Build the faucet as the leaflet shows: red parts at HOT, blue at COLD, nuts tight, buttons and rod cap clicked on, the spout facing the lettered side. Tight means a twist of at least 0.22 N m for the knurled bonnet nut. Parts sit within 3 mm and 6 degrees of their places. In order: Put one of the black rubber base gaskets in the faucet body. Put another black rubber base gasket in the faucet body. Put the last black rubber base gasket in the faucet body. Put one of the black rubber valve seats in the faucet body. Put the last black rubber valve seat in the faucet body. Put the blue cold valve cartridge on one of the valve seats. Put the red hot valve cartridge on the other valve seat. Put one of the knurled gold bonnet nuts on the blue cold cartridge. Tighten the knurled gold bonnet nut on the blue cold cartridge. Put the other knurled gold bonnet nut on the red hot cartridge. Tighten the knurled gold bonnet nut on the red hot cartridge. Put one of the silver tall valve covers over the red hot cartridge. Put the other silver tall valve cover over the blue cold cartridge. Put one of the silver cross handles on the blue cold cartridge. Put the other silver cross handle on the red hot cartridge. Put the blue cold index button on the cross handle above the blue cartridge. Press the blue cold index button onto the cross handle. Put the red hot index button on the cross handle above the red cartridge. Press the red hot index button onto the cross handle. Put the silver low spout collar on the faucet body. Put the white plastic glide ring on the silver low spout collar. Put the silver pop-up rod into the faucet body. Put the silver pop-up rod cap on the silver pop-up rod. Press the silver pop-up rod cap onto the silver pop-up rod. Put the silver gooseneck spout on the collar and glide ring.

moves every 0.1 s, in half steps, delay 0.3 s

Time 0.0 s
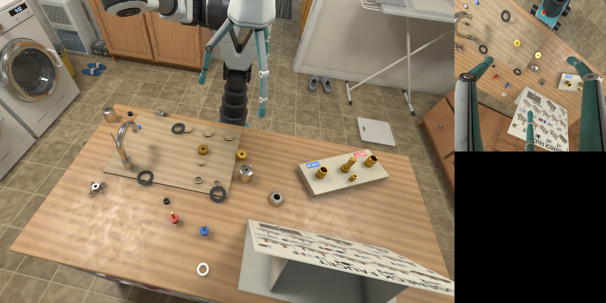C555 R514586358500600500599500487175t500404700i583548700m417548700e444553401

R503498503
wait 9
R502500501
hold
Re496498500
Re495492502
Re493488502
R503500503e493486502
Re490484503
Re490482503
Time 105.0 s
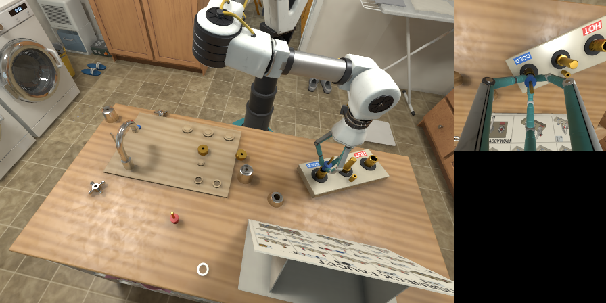C555 R589652347505600498579495439014t500485699i512508699m490506699e499565374

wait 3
R500500504t499510497i484490494m513495496
R500506504
R500514504
R500520504
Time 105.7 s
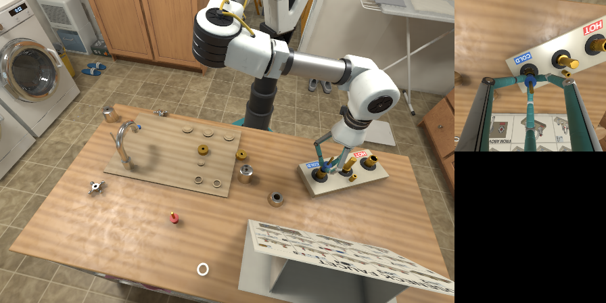C555 R589653347505600498579495439014t500485699i512508699m490506699e499566374

R501516503
Rt499510497m513494495
Rt499510497
Rt499510497
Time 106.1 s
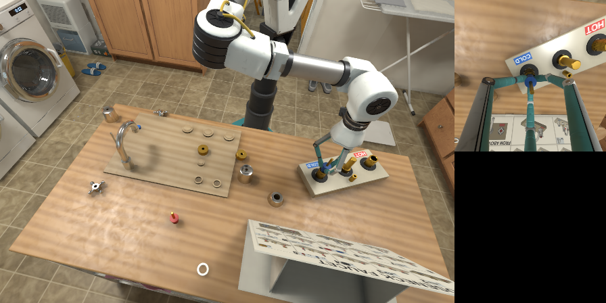C555 R589655347505600498579495439014t500486699i512508699m490507699e499566374

Rt499510497
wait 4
R500500504
hold
hold
Rt499505498i492494497m507497497
Rt500499500i500499500m501500500
Ri501500500m499500500
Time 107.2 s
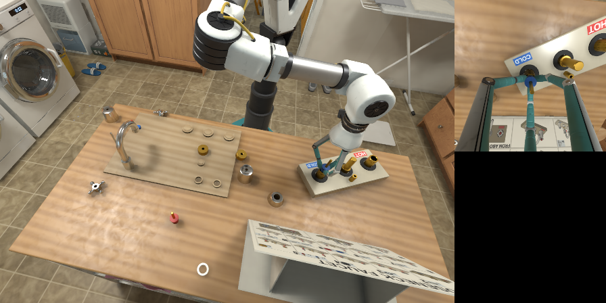C555 R589656347505600498579495439014t500486699i512508699m490507699e499567374

Rt500499500i502501500m499501500
Rt500498500i502501500m498501500
Rt500497500i502501500m497502500
Rt500491501i507504500m489506501
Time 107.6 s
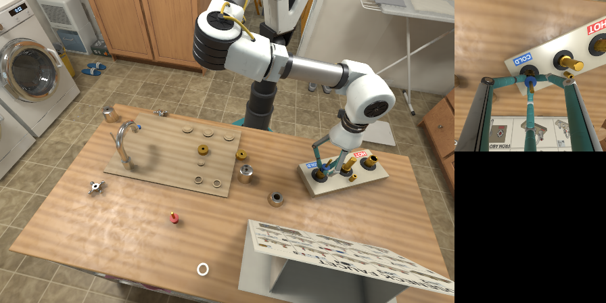C555 R589656347505600498579495439017t500484699i513509700m489507699e499567374

Rt500491501i508504500m486508501
Rt500494500i507502500m486507501
Rt500498500m496502500
Rm501499500
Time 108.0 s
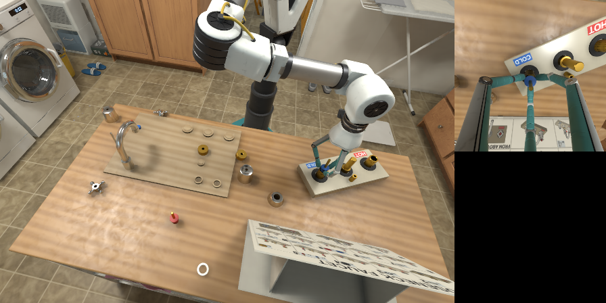C555 R589656347505600498579495439030t500478699i518512700m483510699e499567374

Rm503498500
R499496502
R499494502
R501492503
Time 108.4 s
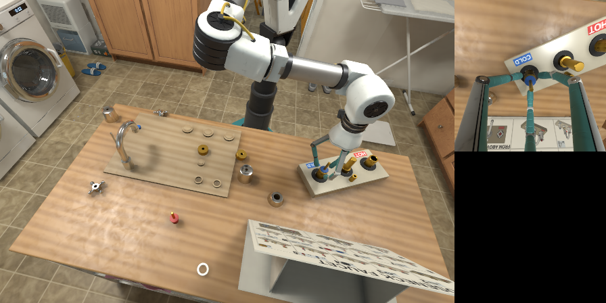C555 R589656347505600498579495439041t500474700i523513700m476514699e499567374

R501494503
hold
hold
R501472503t500499500i501501500e498484499
R497444503
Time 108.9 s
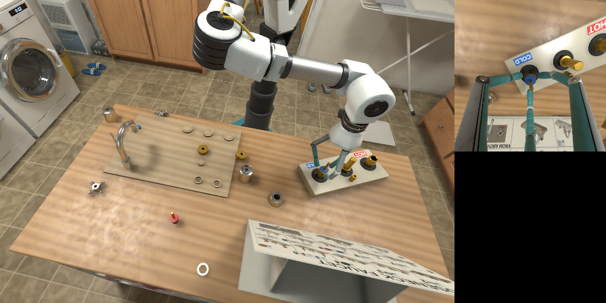C555 R589656347505600498579495439040t500474700i523513700m477513699e499567374

R478412496
R451402488
R416426474501500503500
R389458466
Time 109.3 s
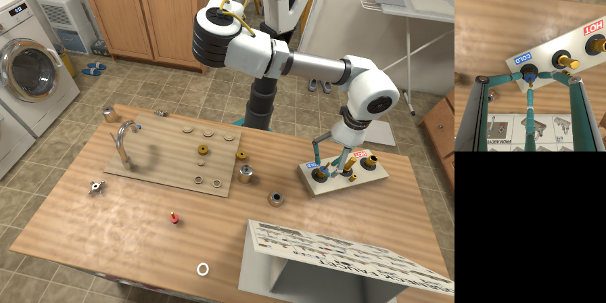C555 R589651347505600498579495439041t500473700i524514700m477513699e498565374

R369490461
R362504458e404494543
R360508457501500503500
R360510457
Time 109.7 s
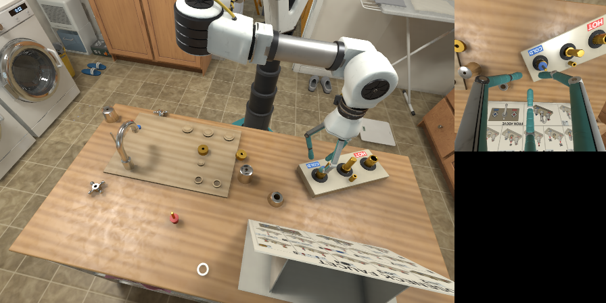C555 R576641342505600498579495439042t500473700i524514700m477513699e489561377

R360510457
R359512459
R359510459
R360510457499500504500
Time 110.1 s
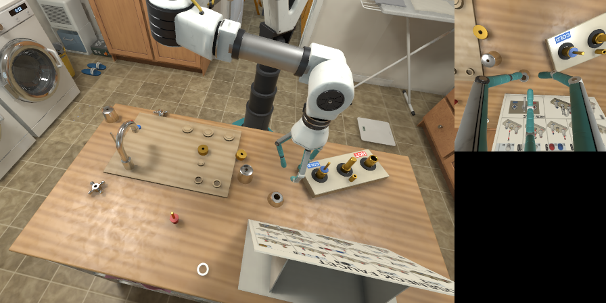C555 R553642335504600499579496439042t500473700i524514700m477513699e474560384

R362510458
R362510458
R362510458501500503500
R360512457
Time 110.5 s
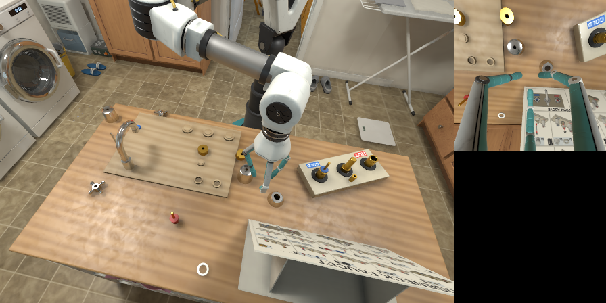C555 R530644328503600499579497439042t500473700i524514700m477513699e463560392

R360512457
R360510457499502504500
R359508459
R359510459499500504500
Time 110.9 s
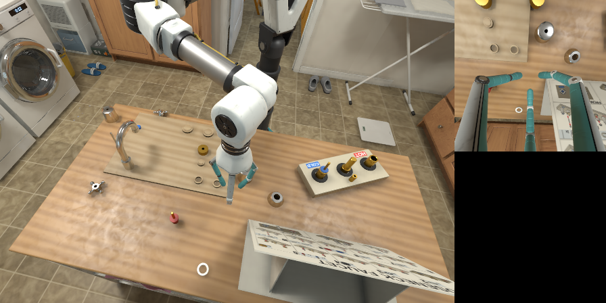C555 R508647321502600500579498439042t500473700i524514700m477513699e457560397

R364510458
R373512462
R404518472499500502500e514502486
R436526482e515500482
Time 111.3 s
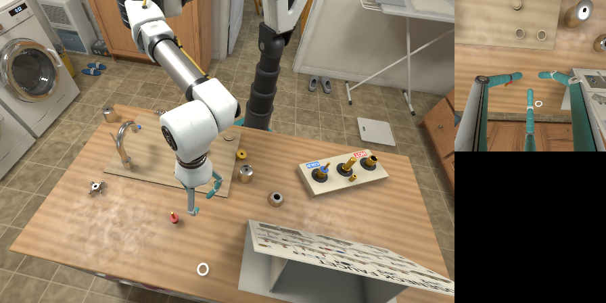C555 R485649313501600500579499439042t500473700i524514700m477513699e454560400

R469522492e517504485
R487512499e511506489
Re507506492
R500498504499500502500
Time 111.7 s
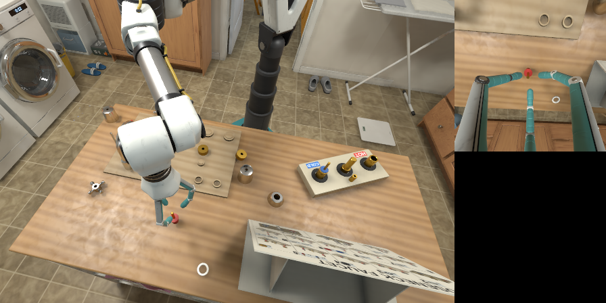C555 R470653309501600500579499439042t500473700i524514700m477513699e455561399

hold
hold
hold
hold
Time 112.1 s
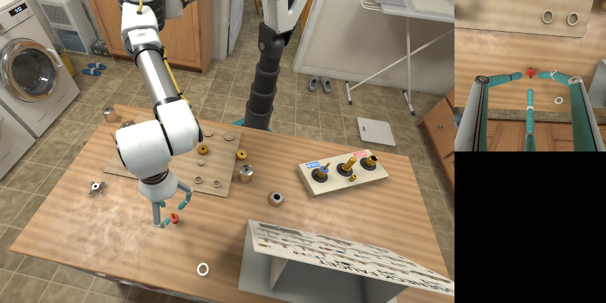C555 R468654308500600500579500439042t500473700i524514700m477513699e455561399

hold
R502496505
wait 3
R503520503
R505546504
R504572506
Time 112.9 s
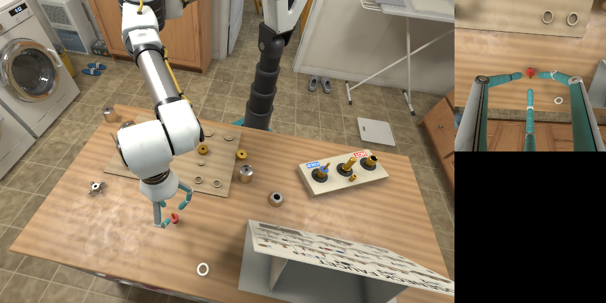C555 R469654308500600500579500439042t500473700i524514700m477513699e455561399

R502580505
R500572504
R500556504
R500532504
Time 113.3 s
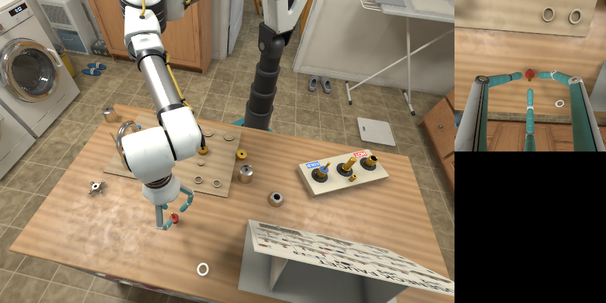C555 R469660308500600500579500439042t500473700i524514700m477513699e456562398

hold
hold
hold
hold
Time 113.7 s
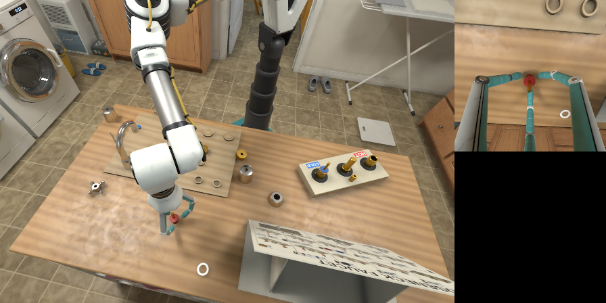C555 R469670308500600500579500439042t500473700i524514700m477513699e459565396

Rt500505500i495497500m504498500
hold
Rt500505500i495497500m504498500
Rt500505500i495497500m504498500
Rt500505500i495497500m504498500
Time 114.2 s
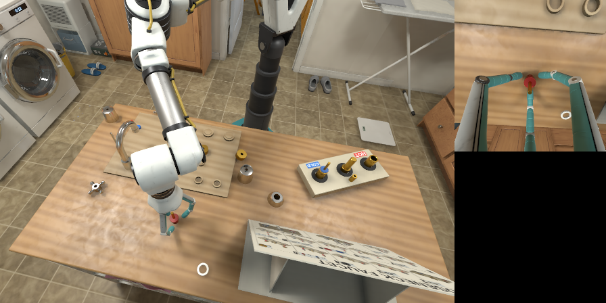C555 R469671308500600500579500439040t500474700i523513700m477513699e459565396

Rt500505500i495497500m504498500
Rt500505500i495497500m504497500
Rt500505500i495497500m504497500
Rt500505500i495497500m504497500
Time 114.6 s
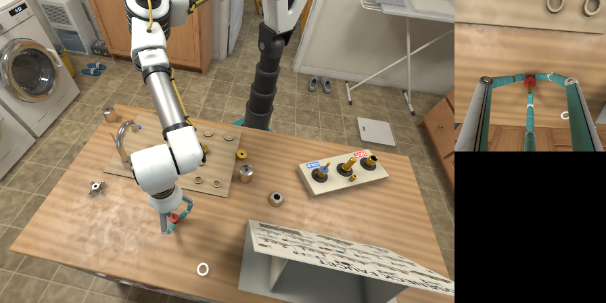C555 R469671308500600500579500439025t500481700i516509700m483510699e459565396

Rt500502500i497498499m501499500
Rt500507497i490494495m509495496
Rt500513495i482489492m517491493
Rt500517493i478487490m522488491
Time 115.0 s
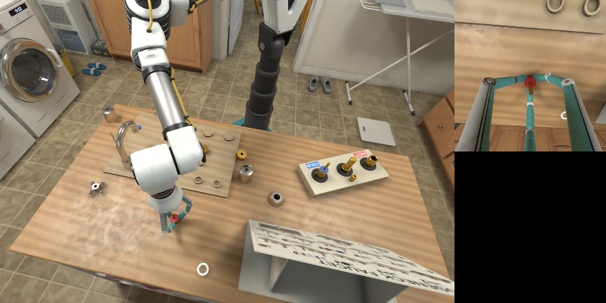C555 R469671308500600500579500439017t500485700i512507701m486508700e459565396

hold
Rt500513496i482489492m518490493
R501492503t500510497i485490494m515492494
R501486503
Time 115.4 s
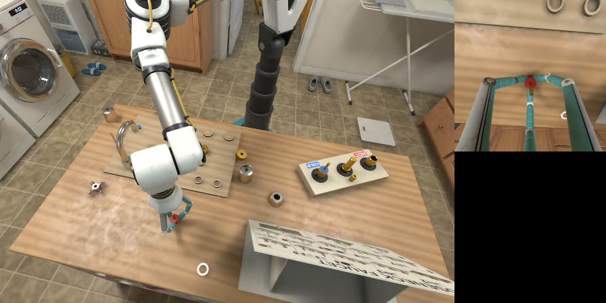C555 R469671308500600500579500439014t500487699i511507700m487507699e459565396

R501478503
R502468505
R502456505
R500456506
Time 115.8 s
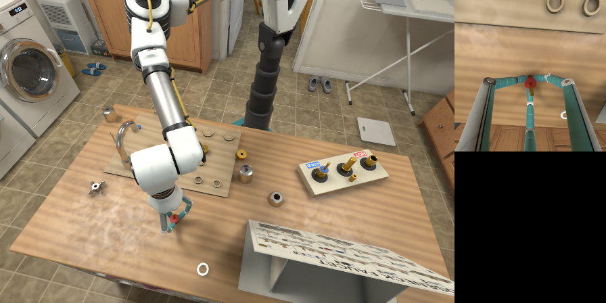C555 R469671308500600500579500439015t500487699i511507700m487507699e459565396

R500468504
hold
hold
hold
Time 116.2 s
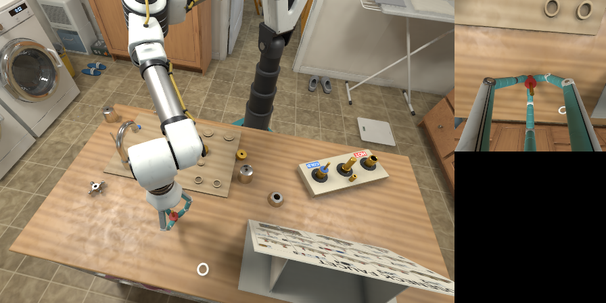C555 R469665308500600500579500439015t500487699i511507700m487507699e457564397

hold
R522484510
R545470517
R583460530
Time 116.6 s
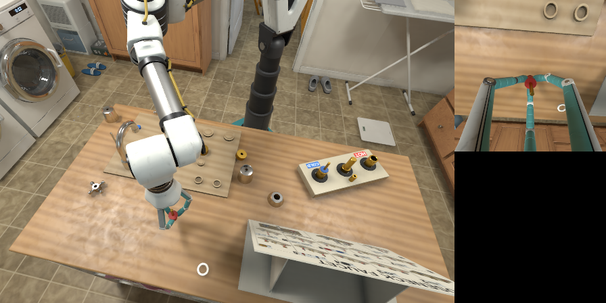C555 R469664308500600500579500439015t500487699i511507700m487507699e457563397

R611458540
R632460546
R640460547499500497500e505490493
R642460548
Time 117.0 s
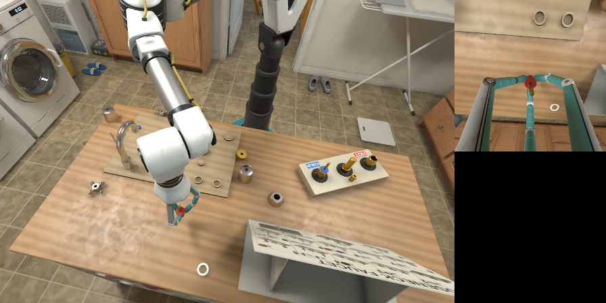C555 R477660311500600500579500439015t500487699i511507700m487507699e456563398

R644458549
R643460551t500510497i484491494m516493494
R644460549499500497500
R643460551
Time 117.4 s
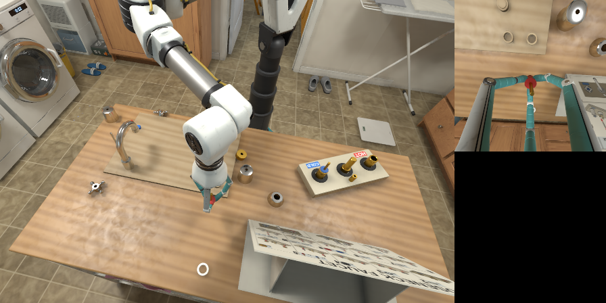C555 R499654317500600499579499439015t500487699i511507700m487507699e455561399

R644458549e541496465
R642460548e550492459
R642460548501500498500e558488456
R642460548
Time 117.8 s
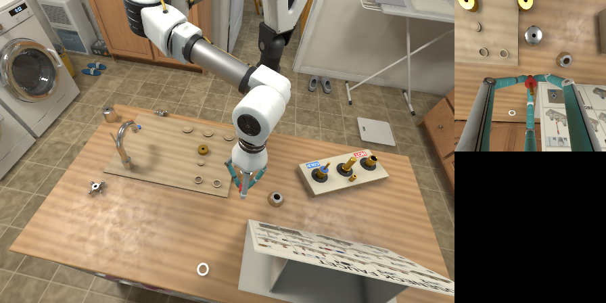C555 R522648325501600498579498439015t500487699i512507700m488508699e459561395

R642458548
R643460551499500497500
R644462549
R644466549499500497500
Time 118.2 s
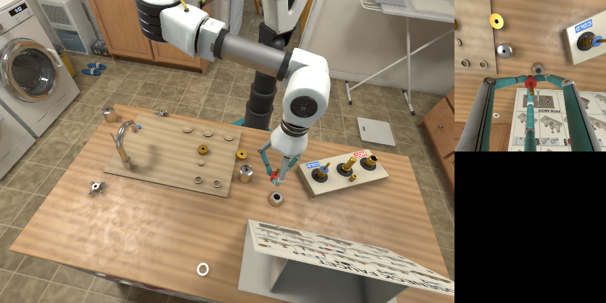C555 R545642332502600498579498439015t500487699i512507700m488508699e468559388

R644472549e596492457
R646480550499500497500e599492461
R646488550
R646498550499500497500
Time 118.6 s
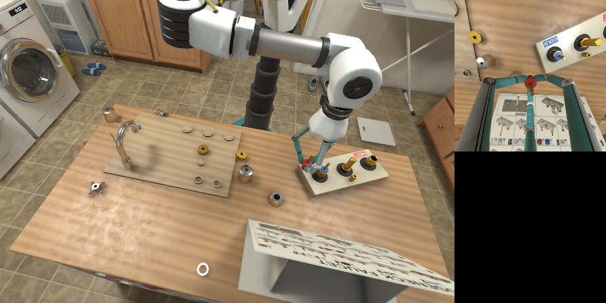C555 R568636339503600498579497439015t500487699i512507700m488508699e481559380

R646506550499500497500
R646518550
R643526551499500497500t500509497i483492493e621514486
R642532548e622516493
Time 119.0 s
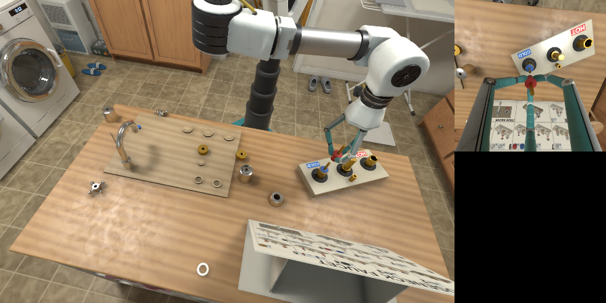C555 R592635346503600497579496439015t500487699i512507700m488508699e499558374

R642536548e629518500
R638540549499500497500e628526506
R630540546e617530513
R602540537497500497500e591528514
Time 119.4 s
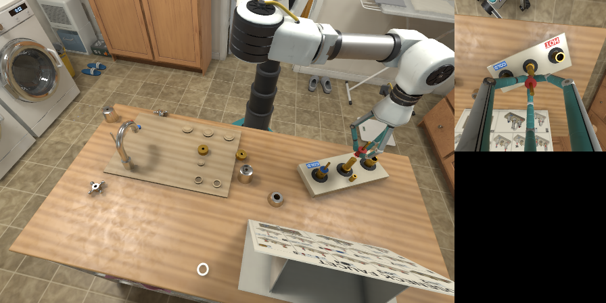C555 R615639353504600497579495439015t500487699i511507700m487508699e519560371

R567538526
R534530513
R512518507
hold
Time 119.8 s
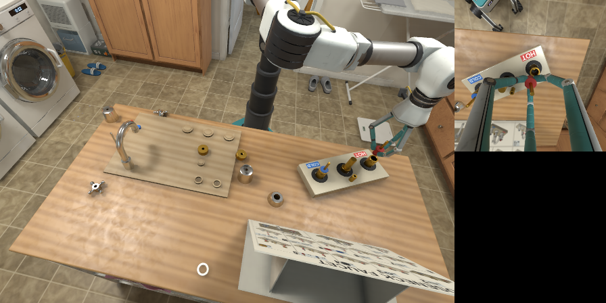C555 R635646360504600497579495439015t500487699i511507700m487508699e539564372

R501502503
hold
hold
hold
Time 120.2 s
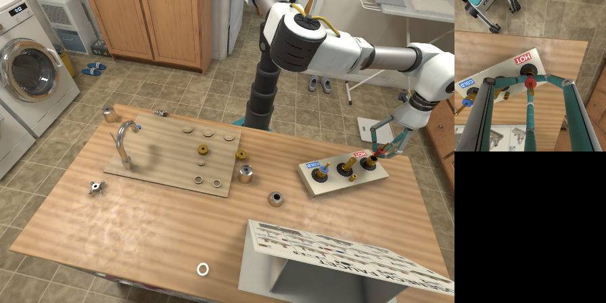C555 R638650361505600496579494439015t500487699i511507700m487508699e543566373

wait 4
R499498504
hold
hold
R499498502
hold
hold
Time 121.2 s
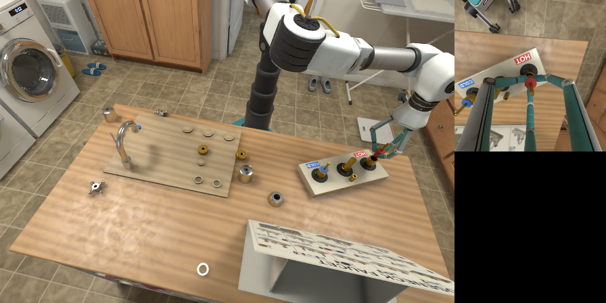C555 R638650361505600496579493439015t500487699i511507700m487508699e543566373

R499506502
R499514502
R499514502i484490493m517492493
hold
R501502503
hold
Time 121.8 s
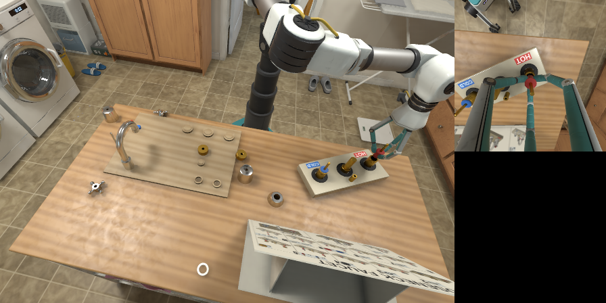C555 R637651360505600496579493439015t500487699i511507700m487508699e543567373

R501500503
hold
hold
hold
R500502504i483492493m516492494
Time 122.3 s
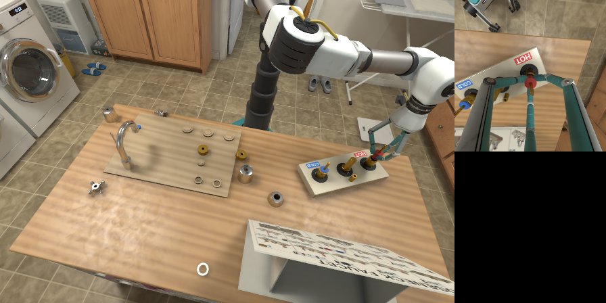C555 R637652360505600496579493439015t500487699i512507700m488507699e543567373

R502506505
R502516505
R500520504
R500518504
hold
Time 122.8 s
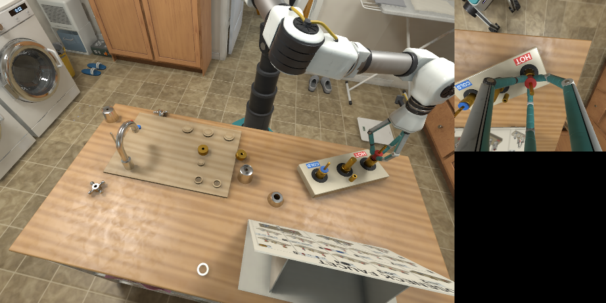C555 R637653360505600496579493439015t500487699i511507700m488507699e543568373

hold
Ri483491493m518492493
Rt500511497i481489492m520491492
Rt500513496i479488491m522490491
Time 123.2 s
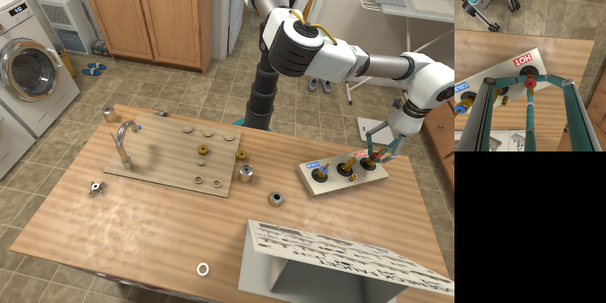C555 R637656360505600496579493439015t500487699i511507700m487507699e543569374

Rt500506498i489494496m511495496
Rt500499500i500501500m500500501
Ri501501500m499500500
Rt500498500i502501500m499501500
Rt500498500i502501500m499501500
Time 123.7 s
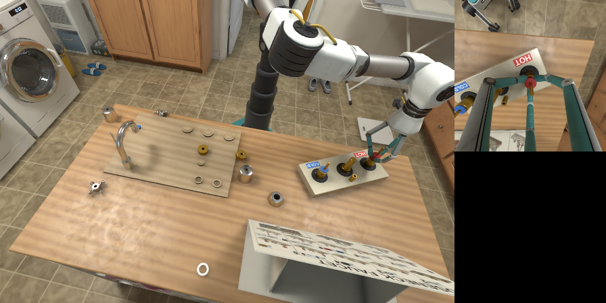C555 R637656360505600496579493439015t500487699i511507700m487507699e543569374

Rt500497500i502501500m498501500
Rt500492500i508504500m492505500
Rt500490500i509504500m489507500
Rm490506500
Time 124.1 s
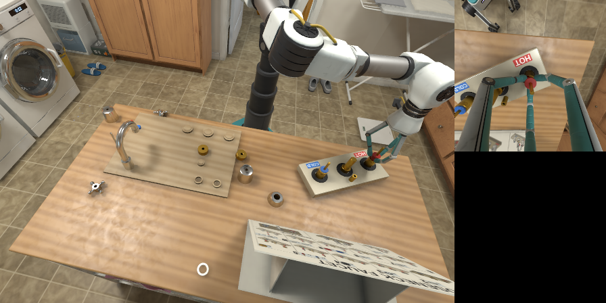C555 R638656361505600496579493439019t500485699i513509700m485508699e543570374

Rm498502500
Rm502499500
hold
R499496502
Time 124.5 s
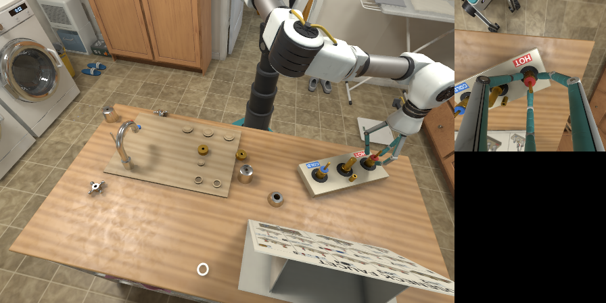C555 R638656361505600496579493439040t500475699i522513700m475514699e543570374

R499494502
hold
R501494503
hold
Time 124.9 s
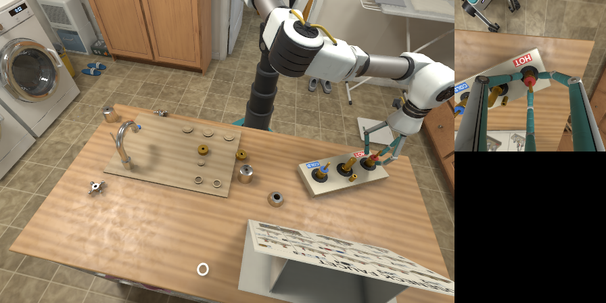C555 R638656361505600496579493439040t500474699i523513700m477513699e543570374

hold
R497472503500496500500t500494500i505503499m495503500
R489448506500492500500
R459432518499484502500i505503500e453462488
R426438531499478502500e422464485
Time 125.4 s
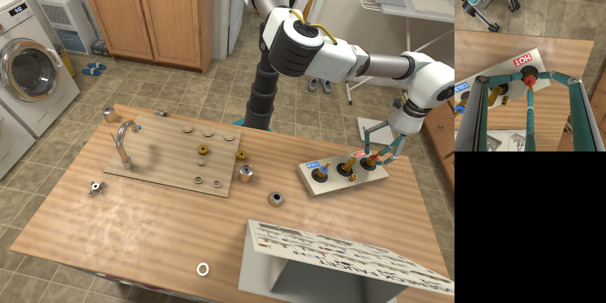C555 R638656361505600496579493439040t500474699i523513700m477513699e543569374

R394460543499468502500e390474486
R374484548499462502500e373488490
R365502551499456502500e364496497
R363510550499454502500e367498505
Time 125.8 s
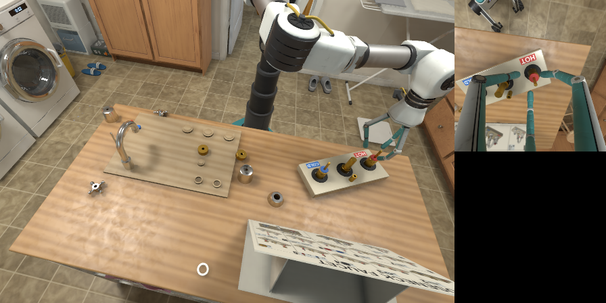C555 R633647362505600496583493445052t500468699i528516700m472516699e537565372

R361512545501454503500
R360512541500454504500
R357512531500454504500
R357514526500454504500
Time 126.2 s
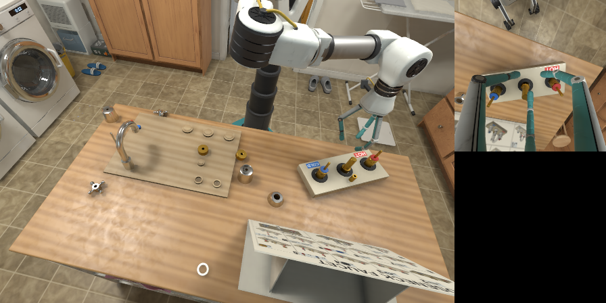C555 R612646370506600496593493465052t500468699i528516700m472516699e516563371

R356514518500454504500
R356512513500454504500
R356512507500454504500
R356512502501454503500
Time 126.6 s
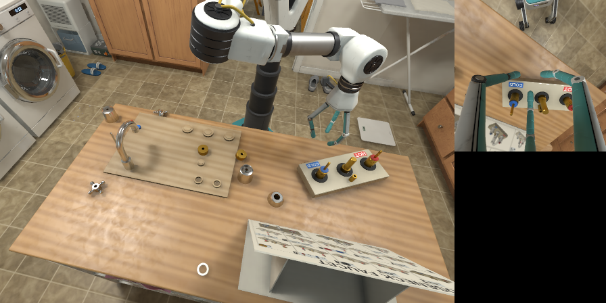C555 R589648375506600497599494490052t500468699i528516700m472516699e494563375

R355512498499454502500
R355512498499454504500
R355512498499454504500
R357512499500454504500
